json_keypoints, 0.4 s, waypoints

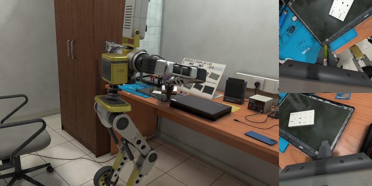R 407 46 772, 37 51 -78, 79 -61 -2, 0. L 314 310 868, -1 3 -100, -61 -79 -2, 10. Base. Camera -671 -1324 1320, 49 82 -29, 86 -50 4
{"right": {"points": [361.9, -14.7, 865.3, 399.0, 52.2, 772.3, 414.8, 39.9, 771.9]}, "left": {"points": [314.8, 307.0, 987.5, 304.4, 298.2, 867.3, 323.0, 322.1, 867.7]}, "base": [0.0, 0.0, 0.000]}

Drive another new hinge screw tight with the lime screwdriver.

{"right": {"points": [361.6, -14.2, 863.4, 398.4, 52.4, 770.1, 414.2, 40.1, 769.7]}, "left": {"points": [314.7, 307.2, 989.7, 308.5, 301.4, 869.6, 318.9, 318.8, 869.9]}, "base": [-0.1, 0.0, 0.000]}
